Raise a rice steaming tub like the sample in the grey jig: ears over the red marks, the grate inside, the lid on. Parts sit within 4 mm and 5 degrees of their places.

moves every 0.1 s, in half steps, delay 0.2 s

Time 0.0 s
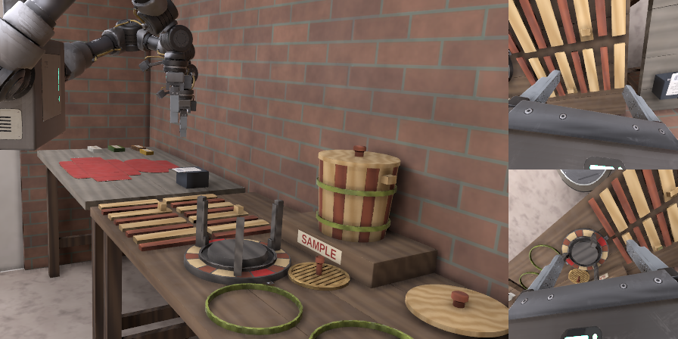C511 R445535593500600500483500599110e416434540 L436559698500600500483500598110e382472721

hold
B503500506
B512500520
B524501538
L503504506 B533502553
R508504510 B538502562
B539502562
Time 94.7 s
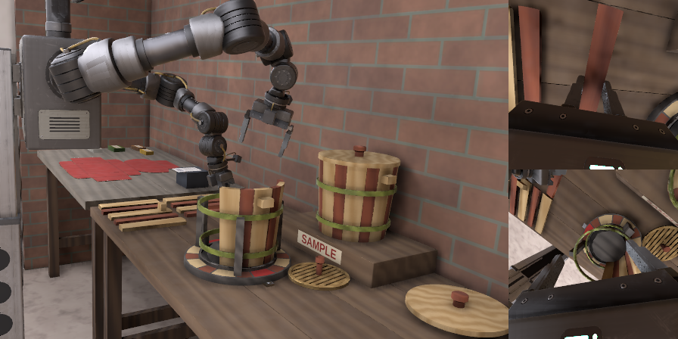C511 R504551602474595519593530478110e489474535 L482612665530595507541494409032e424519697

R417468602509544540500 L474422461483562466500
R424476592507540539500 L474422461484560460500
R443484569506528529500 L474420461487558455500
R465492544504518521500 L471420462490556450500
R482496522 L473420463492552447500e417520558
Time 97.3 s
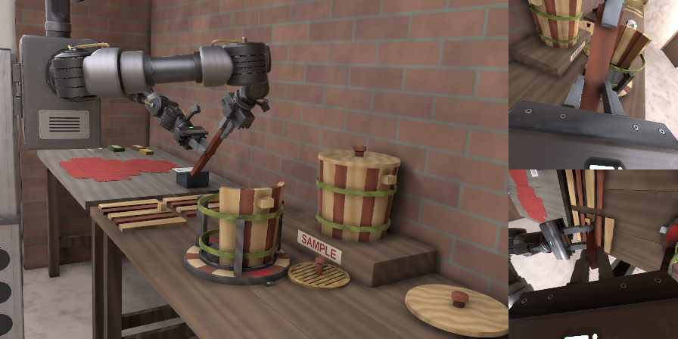C511 R475549636453577544556564447014e494494544 L466566645566541437431500427032e381520736

hold
L500498500501500498530
L497498501
hold
hold
L499500502
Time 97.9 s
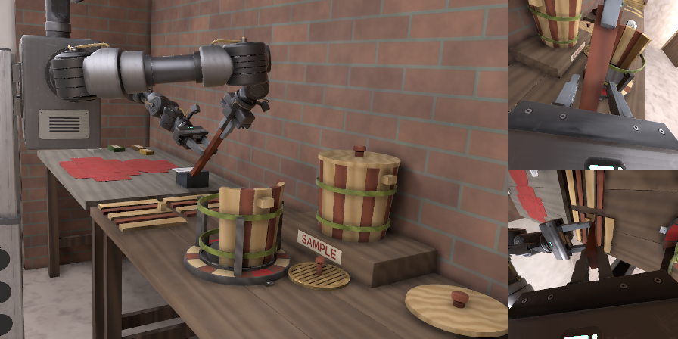C511 R475549636453577544556564447014e494494544 L466565645567540437431500427056e381520736

R501498498 L495498504
R499494490501496494500 L484494511500498504500
R497486477501490487500 L472494520499496509500
R496474456501476475500 L459508522499490521500
R495462434502464466500 L452528518500484535500
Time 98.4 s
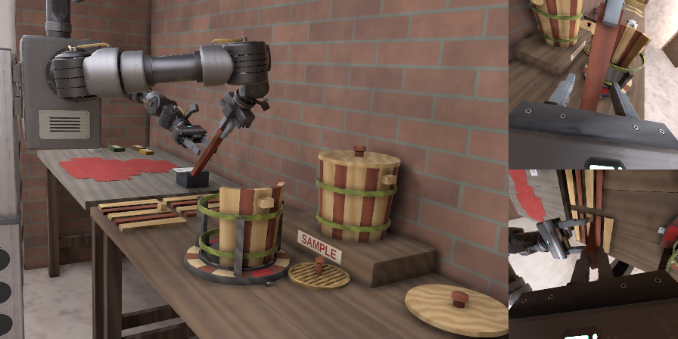C511 R475548635455578543559563449014e493494543 L464565647566542438432499427062e380519737

R493454417502454457500 L449550507500474551500
R493454405501448454500e478416447 L451566497500466563500e555452481
R496456400500444453500e473418444 L450574494502460567500
R498462397498442457500e471430443 L449576495506456564500
R498474397496438460500e466432443 L448576497511452560500
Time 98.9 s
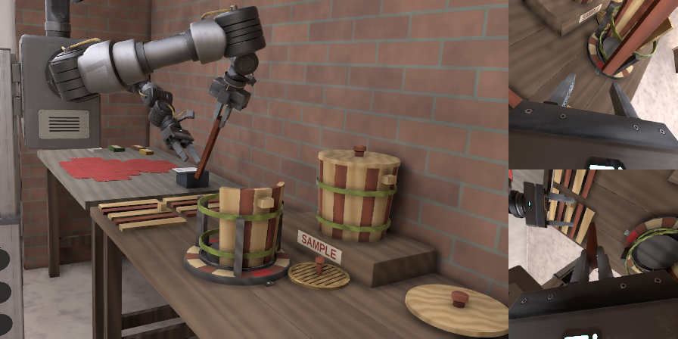C511 R474538616471591530590536477014e490478533 L451576650556567451455475414062e381512738

R499482395494436464500e462434438 L448574497513450557500
R501488392492434467500e456438432 L447572499517446554500
R503494388492434470500e456452430 L447570499519444551500
R508498384490434473500e454460424 L449570500522442545500
R511500383491434476500e454472417 L450570498523444539500
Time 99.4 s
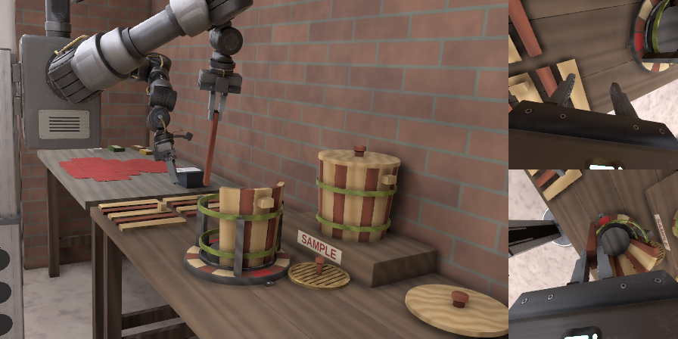C511 R473533589491598515595504531014e481460517 L438595650530593479511475404062e406501721

R513504392491438481500e460490418 L460570497521456531500
R513510403492446486500e462498426 L470564499516470521500
R511510430493460491500e472502446 L484552500509482512500
R507508457496476495500e485504466 L493534500
R503504483497490498500e496504486 L497518501
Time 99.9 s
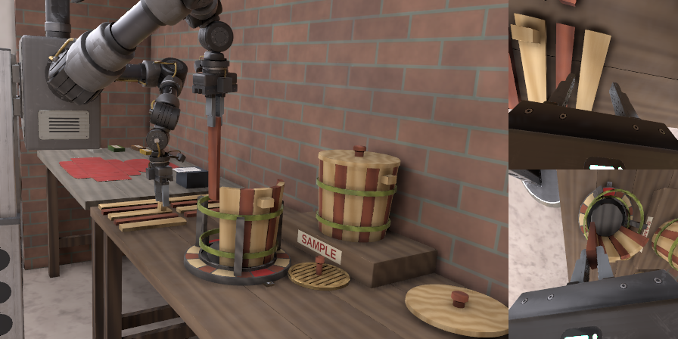C511 R476534560503600507564492576014e470455496 L427613650507600503551499414062e425507698

L499506502
hold
R500498500500500500500
hold
R500500500
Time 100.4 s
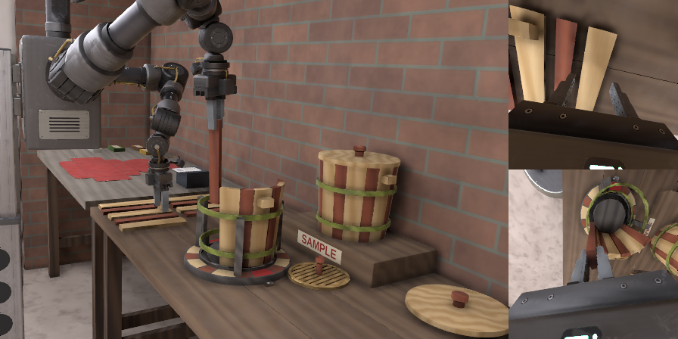C511 R477535557504600506559493581014e468456492 L427616650506600504552500415062e426510696

R501506498
R504514498
R506532497
R506552497
R505572499
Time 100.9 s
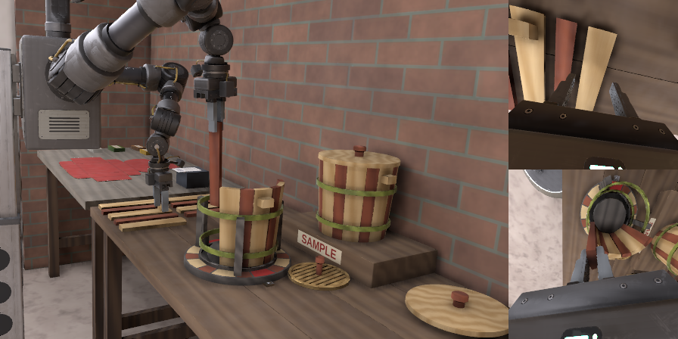C511 R477537556504600506558493581014e468457491 L427616650506600504552500415062e426510696

R504584500e532542512
R504588500e533544515 L498506499
R502582501e531544514 L493512496
R500568500e525540513 L486526492
R499554497e518532508 L481536489
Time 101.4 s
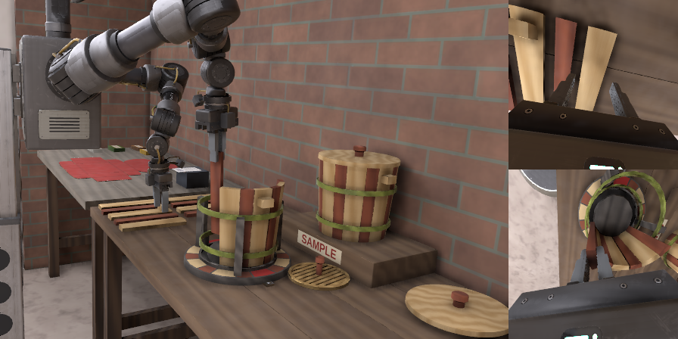C511 R479557556504600506559493581014e476466494 L427617649506600504552500415062e426511696

R500544496 L479542488
R499540497 L483540490e493554496
R499536497 L486536492e488554509
R501532498e512532500 L490530497e487544506
R501528498e511536497 L494520499e492528502
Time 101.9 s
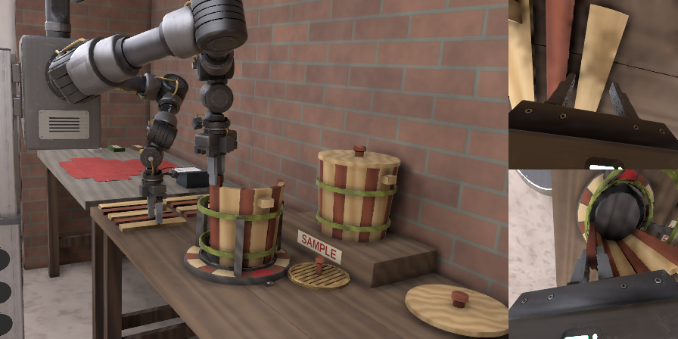C511 R479571555504600506559493581014e481475496 L422626646506600504552500415062e426521694

R501524498e508532498 L497512498
R500516500
R500508500
L500500500
hold
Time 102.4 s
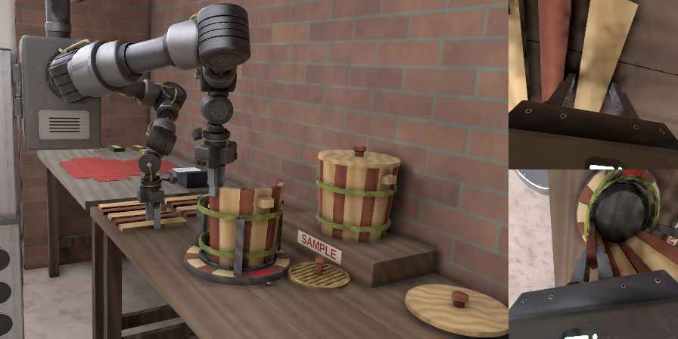C511 R479577555504600506559493581014e484482496 L421630646506600504552500415062e424528695

hold
hold
R500498500500498500540 L500500500500500500460
R500498500500498500540 L500500500500500500460
R499498502500500500540 L500500500500500500460
R499498502500500500540 L500500500500500500460
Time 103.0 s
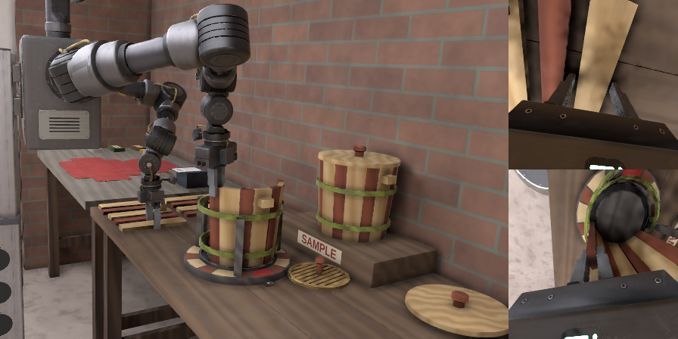C511 R479577555504600506558493581014e484483496 L421630646506600504552500415062e424528695

R498498499500500500540 L500500500500500500490
R500496500500500500540 L500498500500500500490
R499482502500502500540 L500498500500500500490
R500466507501506503536 L499496502
R499448525503516506500 L499484502
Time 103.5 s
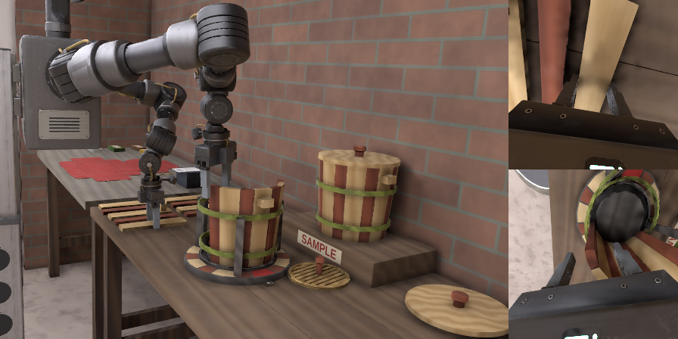C511 R479576555504600506558493581074e483482496 L421630646506600504552500415049e424528695

R499438546506530513500 L499468502
R499436572511548521500 L501446505499504497500
R501438589511560528500 L508426507496510495500
R501438600511566532500e507474544 L525414505491522488500
R500442602510566534500e507480546 L539416505485536482500
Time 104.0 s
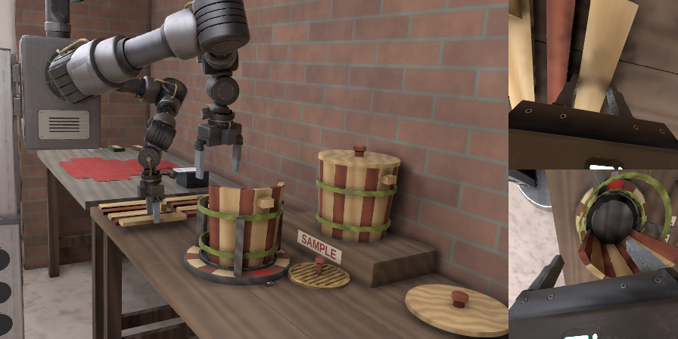C511 R479563564497599510574495567110e482475499 L421624647506600504552500414049e425523696

R499444604506566536500 L557420501483548474500
R499450604503566539500 L569422497483556466500
R501458608502566540500 L575422495484560460500e429474584
R502470610499564541500 L576422496486558457500
R503478613495562544500 L575422495490556454500
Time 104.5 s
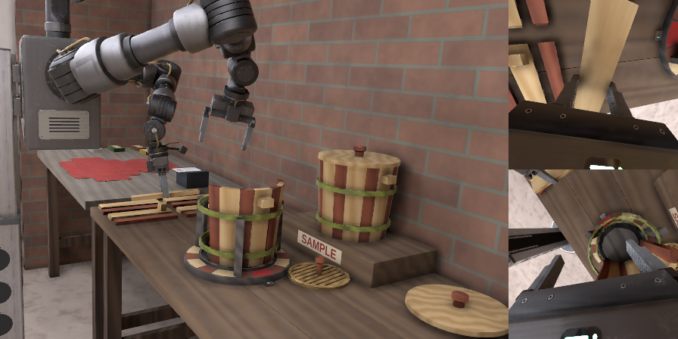C511 R480548591477594525597520513110e485471512 L433602647523596487518482403049e416508711

R502482615493560547500 L575422495492554451500
R503484609492556544500 L574420497494552448500
R503486597493548540500 L572420496497548447500
R502490571493536531500 L568424496498544448500
R501494542496522519500 L559434495501536452500e466516522
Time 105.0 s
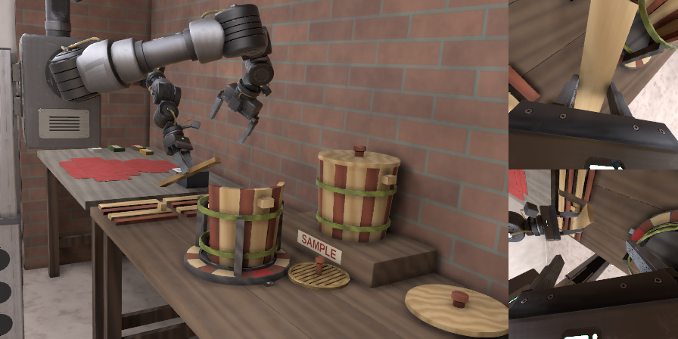C511 R481542620459583539574555462110e491478531 L452582646547579461460479411049e398507728

R499496518499510509500 L541452497501526463500e478508513
L524470498500516477500
L513484498500508488500
R501500498
hold
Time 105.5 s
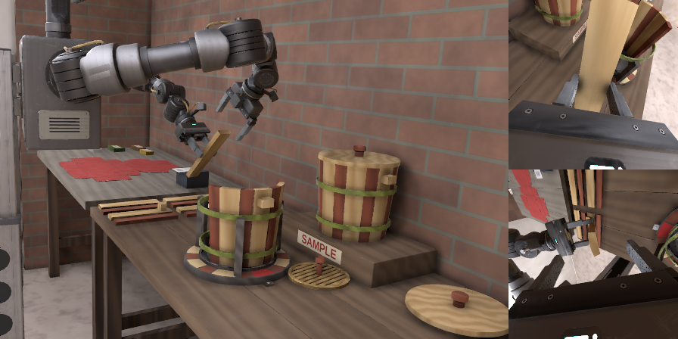C511 R481540631453577544556564447110e492483538 L466567645558560445432499427049e390510733

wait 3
L498500499
L498500499
L498500499
hold
hold
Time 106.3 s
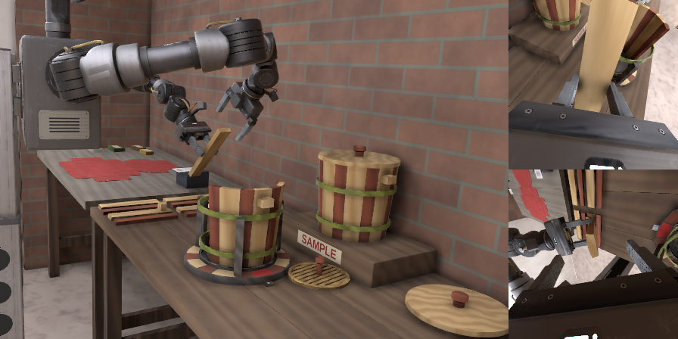C511 R481540631453577544556564448110e492483538 L466566645559559445431500427049e390510733

R495506504500500500460
R489514510500500500460
R481526517500500500460
R475536522498500499460
R476534521498502499460
R483526518500502500460
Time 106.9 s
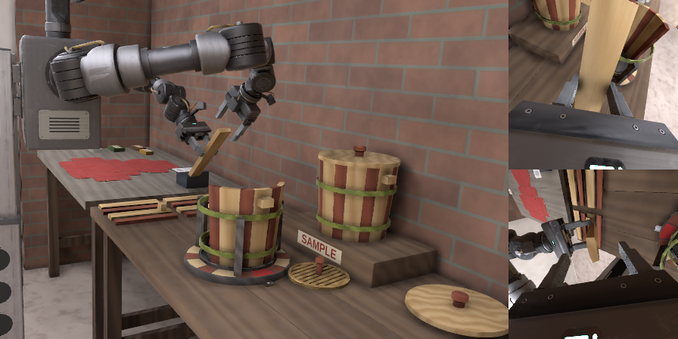C511 R478544633453577544556564448079e492485539 L466566645559559445431500427049e390510733

R490514508500500500460
R495506501500500500460
R498500499500500500460
R500500500500500500460
R500500500500500500460
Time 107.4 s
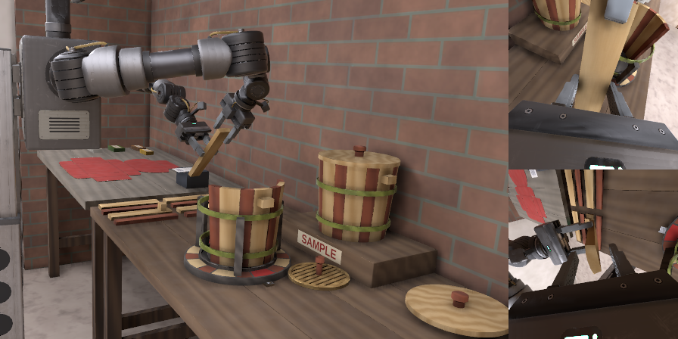C511 R475549636454577544556564447047e493489543 L466566645559559445431500427049e390510733

hold
hold
L500498500500500500514
L497498501
hold
hold
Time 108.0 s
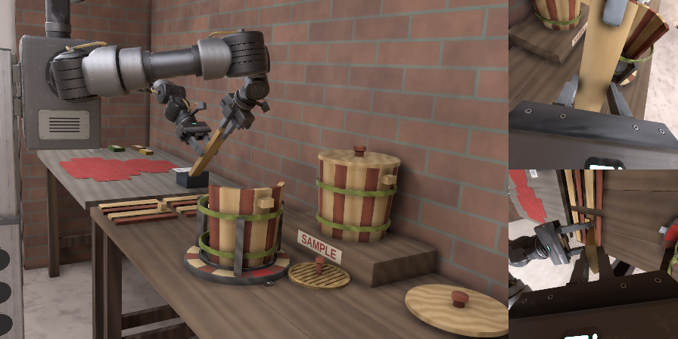C511 R475549636454577544556564447016e493489543 L466566645559559444431500427049e390510733

L499498502
R500498500 L497496505
R505492496496506500500e497486501 L488490516501498503500
R512484488488514500500e494470499 L479490532500494507500
R520472477474526501500e490458506 L476506553500482519500
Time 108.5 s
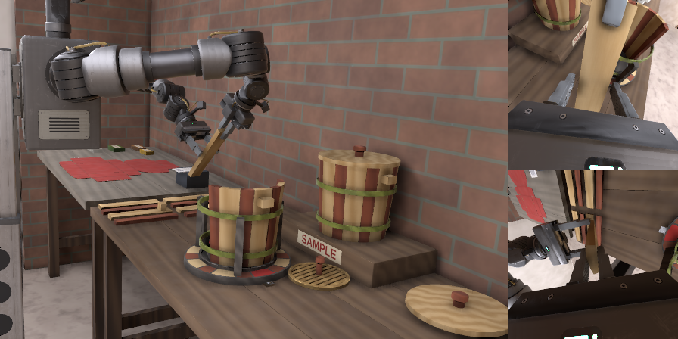C511 R475549636454577544556564447016e493489543 L466566645559559445431500427063e389510734

R529462466462538501500e485448510 L480532574501470531500
R538454460455548501500e479436516 L493558591501456542500
R545454455452556499500 L500578602503446550500
R546458453454560499500 L502586603505440550500
R548462450455562497500e467430520 L501588605507436546500
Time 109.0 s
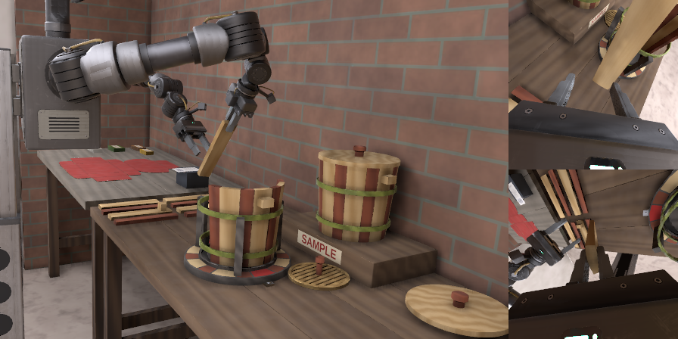C511 R481542629464587534537547420016e490478544 L461571661555571457449488415063e383505737

R549472448458564496500e461424519 L501588605511432541500
R550480446462566494500e460430516 L501586605514430536500
R552488443466568491500e468448511 L499584604517430531500
R557492439468568491500e476464509 L500584598518434525500
R561498436473570491500e487480506 L500582579515444518500
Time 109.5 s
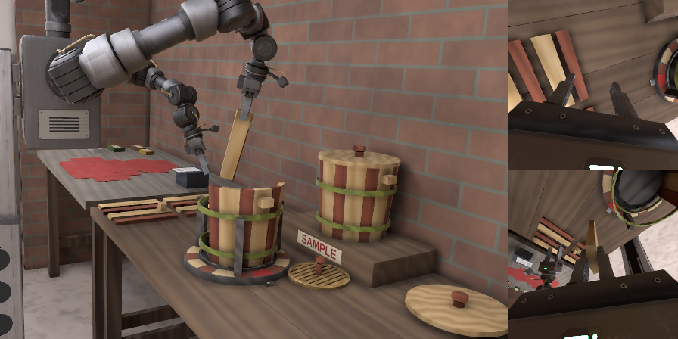C511 R494534616480597514485511402016e481460549 L462594688538592490511485402063e392506732

R562502434476570490500e488484500 L501576557512460512500
R559506435480566491500e498494496 L501558531508478507500
R555506439485560491500e504504493 L498538511
R542508453490546494500 L499518502503498499500
R527508470495528497500
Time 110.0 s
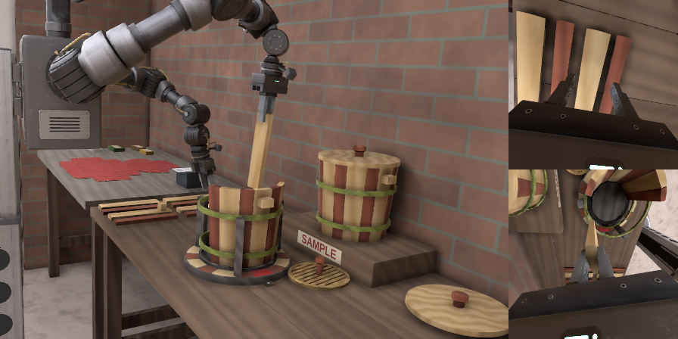C511 R509533600492600499430494429016e478454549 L462613706523596514552500415063e401514725

R513506487498514499500
hold
hold
R498498499
hold
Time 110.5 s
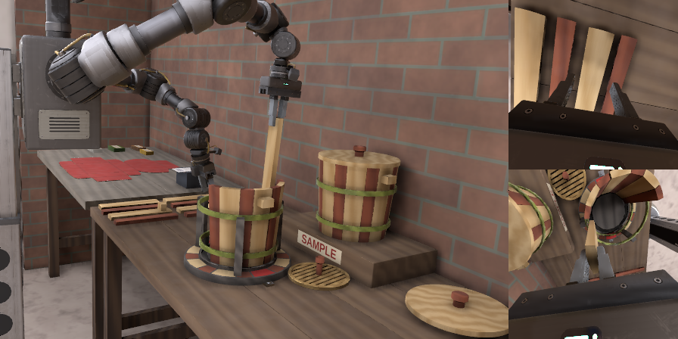C511 R516535593494600496415493448016e479457548 L462615707523596515553500415063e402516725

hold
hold
L502498501
R498498499
hold
